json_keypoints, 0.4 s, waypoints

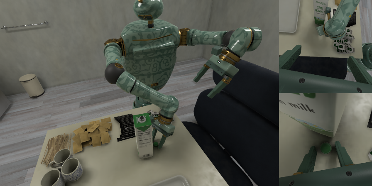R 579 -157 18, 22 -42 -88, -90 -43 -2, 44. L 584 51 304, -9 -55 -83, -99 15 0, 110. Camera 985 -316 633, -80 19 -57, 28 96 -8
{"right": {"points": [552.6, -106.2, 123.9, 607.4, -142.9, 18.7, 549.7, -170.5, 17.6]}, "left": {"points": [594.3, 117.0, 403.1, 519.7, 60.8, 303.6, 648.2, 40.8, 303.5]}}

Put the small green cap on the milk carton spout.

{"right": {"points": [552.4, -106.3, 123.4, 603.2, -144.8, 18.1, 553.7, -168.5, 17.2]}, "left": {"points": [594.4, 117.0, 402.9, 519.8, 60.8, 303.4, 648.2, 40.8, 303.3]}}
